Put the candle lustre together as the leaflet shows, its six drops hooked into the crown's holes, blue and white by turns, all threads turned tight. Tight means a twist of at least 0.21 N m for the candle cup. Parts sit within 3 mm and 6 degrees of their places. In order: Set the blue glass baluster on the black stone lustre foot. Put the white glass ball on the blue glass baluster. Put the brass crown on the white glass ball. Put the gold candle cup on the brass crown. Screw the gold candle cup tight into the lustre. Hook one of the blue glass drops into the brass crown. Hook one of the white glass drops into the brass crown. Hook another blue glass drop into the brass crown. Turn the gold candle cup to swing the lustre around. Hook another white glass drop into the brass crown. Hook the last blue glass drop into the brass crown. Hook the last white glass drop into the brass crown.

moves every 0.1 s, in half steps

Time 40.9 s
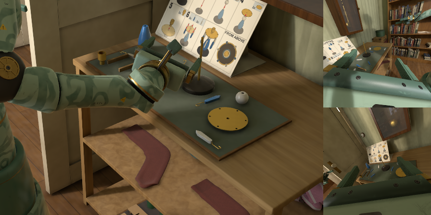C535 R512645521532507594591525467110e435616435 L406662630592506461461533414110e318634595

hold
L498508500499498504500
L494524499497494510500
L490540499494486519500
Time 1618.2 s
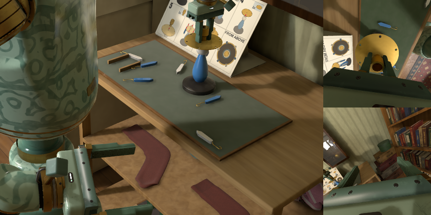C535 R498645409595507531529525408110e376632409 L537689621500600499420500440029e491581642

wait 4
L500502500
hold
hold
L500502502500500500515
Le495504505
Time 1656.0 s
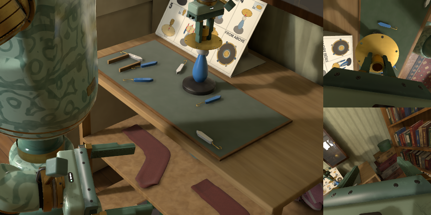C535 R498645409595507531529525408110e376632409 L537689621500600499420499440029e491581642

L500502500500500500515
L500500500
hold
hold
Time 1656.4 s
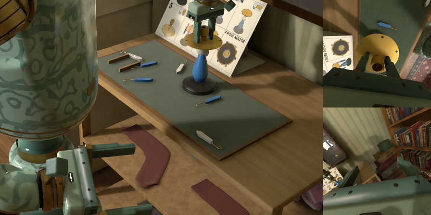C535 R498645409595507531529525408110e376632409 L537689621500600499420499440044e492581642

L498500500500500500460
L498500500500500500460
L500500500500500500471
hold
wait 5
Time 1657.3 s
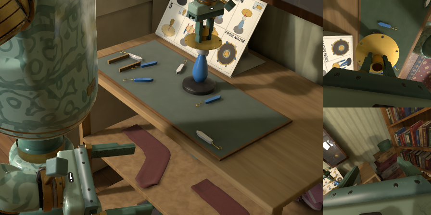C535 R498645409595507531529525408110e376632409 L537689621500600499420499440029e492581642

L500500500500500500515
hold
hold
hold
L498500502500500500460
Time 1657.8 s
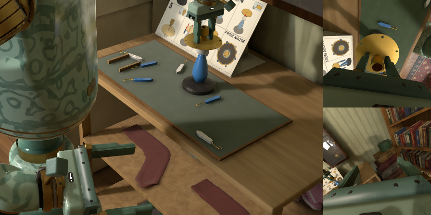C535 R498645409595507531529525408110e376632409 L537689621500600499420499440044e492581642

L500500502500500500460
L500500500500500500471
hold
hold
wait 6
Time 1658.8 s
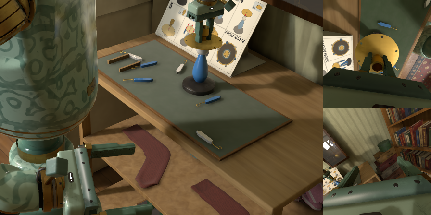C535 R498645409595507531529525408110e376632409 L537689621500600499420499440029e492581642

L500502500500500500515
L500500500
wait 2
L498500500500500500460
L498500500500500500460
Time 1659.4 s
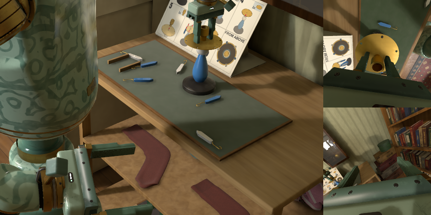C535 R498645409595507531529525408110e376632409 L537689621500600499420500440044e492581642

L500500500500500500460
hold
L500500500500500500465
hold
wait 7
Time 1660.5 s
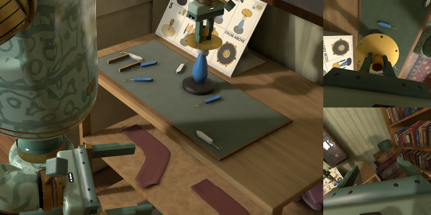C535 R498645409595507531529525408110e376632409 L537689621500600499420500440029e492581642

L500502500500500500515
L500500500
hold
hold
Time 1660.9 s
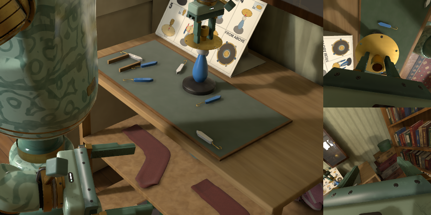C535 R498645409595507531529525408110e376632409 L537689621500600499420500440044e492581642

L498500500500500500460
L498500500500500500460
L498500500500500500461
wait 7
L500502500
hold
hold
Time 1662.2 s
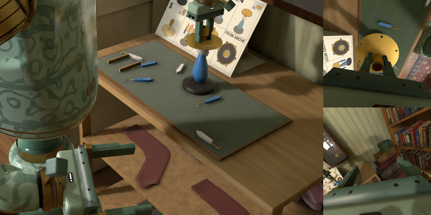C535 R498645409595507531529525408110e376632409 L537689621500600499420500440029e492581642

L500502500498500500515
hold
L500500502
hold
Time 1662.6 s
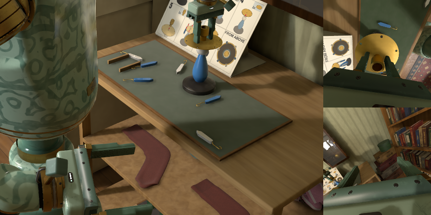C535 R498645409595507531529525408110e376632409 L537689621500600499420499440044e491582642

L500500500
L500500500500500500460
L500500500500500500460
L500500500500500500464
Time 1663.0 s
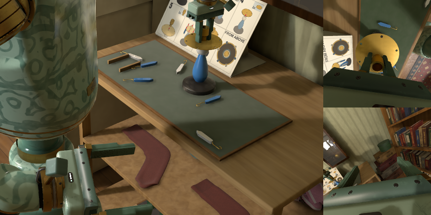C535 R498645409595507531529525408110e376632409 L537689621500600499420499440029e491582642

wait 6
L500502500
hold
hold
L500502500500500500515
L500500500
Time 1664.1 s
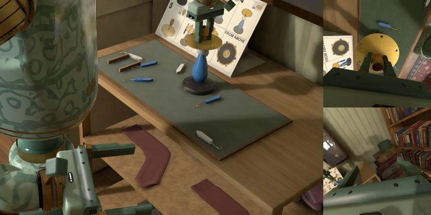C535 R498645409595507531529525408110e376632409 L537689621500600499420499440043e491581642

hold
hold
L500500500500500500460
L500500500500500500460
L500500500500500500461
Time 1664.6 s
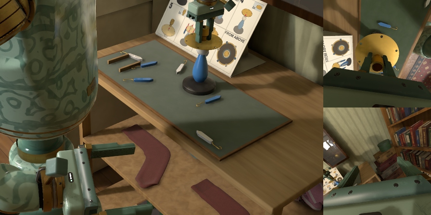C535 R498645409595507531529525408110e376632409 L537689621500600499420500440029e491581642

hold
hold
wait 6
L500502500500500500515
L500500500
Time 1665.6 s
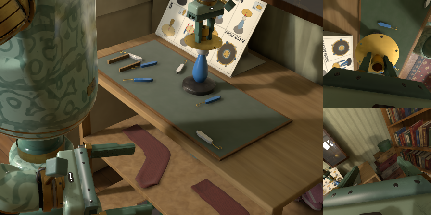C535 R498645409595507531529525408110e376632409 L537689621500600499420500440043e492581642

L498500500e495506505
hold
hold
hold
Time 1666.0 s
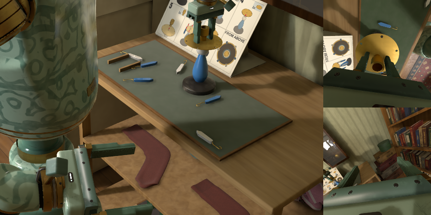C535 R498645409595507531529525408110e376633409 L537689621500600499420500440044e491582643

L500500500500500500460
L500500500500500500460
L500500500500500500471
hold
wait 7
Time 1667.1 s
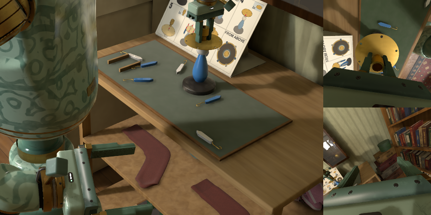C535 R498645409595507531529525408110e376633409 L537689621500600499420500440029e491582643

L500502500500500500515
L500500500
hold
hold
L498500500500500500460
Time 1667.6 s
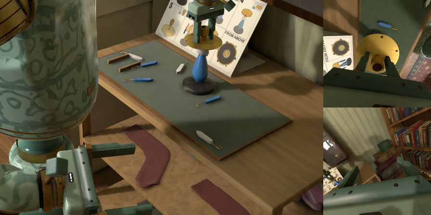C535 R498645409595507531529525408110e376633409 L537689621500600499420500440044e491582642

L498500500500500500460
L500500500500500500465
hold
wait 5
L500502500500500500515
